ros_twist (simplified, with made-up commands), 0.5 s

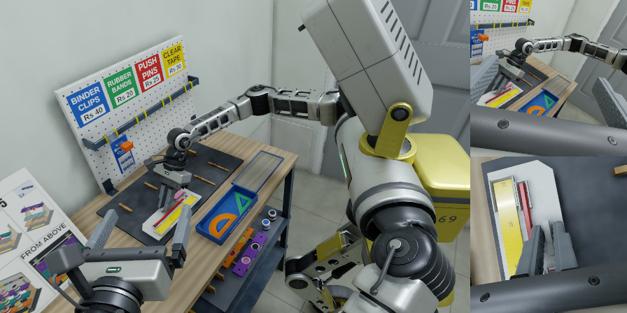R 582 -78 37, 25 49 -84, 89 -45 0, 12. L 448 222 363, 5 -100 -7, -99 -6 11, 110. Base. Camera 265 491 712, 12 -76 -63, -99 -11 -5

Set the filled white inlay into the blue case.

right_twist: {linear: {x: 0.000, y: -0.001, z: -0.001}, angular: {x: -0.01, y: 0.00, z: 0.00}}
right_gripper: {position: 0.000}
left_twist: {linear: {x: 0.000, y: 0.000, z: 0.000}, angular: {x: 0.00, y: 0.00, z: 0.00}}
left_gripper: {position: 0.110}
cmd_vel: {linear: {x: 0.000, y: 0.000}, angular: {z: 0.000}}
